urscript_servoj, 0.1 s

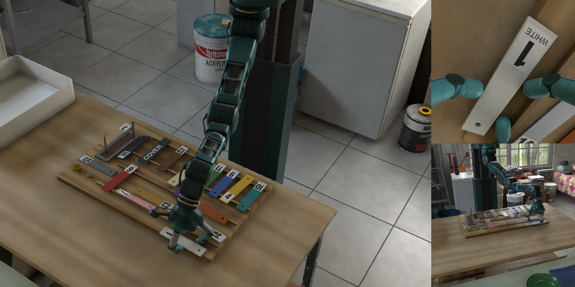R joints -14 56 43 -12 -65 -159, 686 130 20, -7 1 -100, -99 10 7, 51, tips 0 -34 138, 29 17 138, -29 17 138. Torso joints 613. Base. Camera 1652 707 1326, -69 -35 -64, -48 88 3
servoj([-0.2377, 0.9839, 0.7444, -0.2106, -1.1332, -2.7739])
rq_move(168)
set_thumb([0.000, -0.034, 0.138])
set_index([0.029, 0.017, 0.138])
set_middle([-0.029, 0.017, 0.138])
set_torso([0.613])
set_base([0.000, 0.000, 0.0000])

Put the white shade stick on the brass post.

servoj([-0.2377, 0.9930, 0.7075, -0.2136, -1.1061, -2.7671])
set_thumb([0.000, -0.033, 0.139])
set_index([0.029, 0.017, 0.139])
set_middle([-0.029, 0.017, 0.139])
set_base([0.000, 0.000, -0.0001])
